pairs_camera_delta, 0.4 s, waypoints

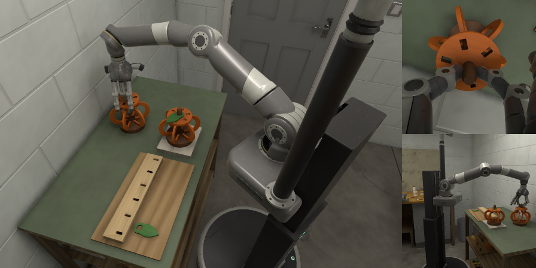R -354 -188 1233, -3 69 72, 11 72 -69, 15, tips 0 -20 175, 30 98 175, 0 18 178, -30 98 176. Base. Camera 971, 4 -69 -72

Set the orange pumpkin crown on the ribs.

position x=+0 y=+2 z=+2 rotation rx=+0.3 ry=-0.7 rz=+0.1 grip=-14 thumb thumb_x=+0 thumb_y=+13 thumb_z=-5 index index_x=+0 index_y=+0 index_z=+0 middle middle_x=+0 middle_y=-21 middle_z=-9 ring ring_x=+0 ring_y=+0 ring_z=+0 | base forward=+0 left=+0 turn_left=+0.0
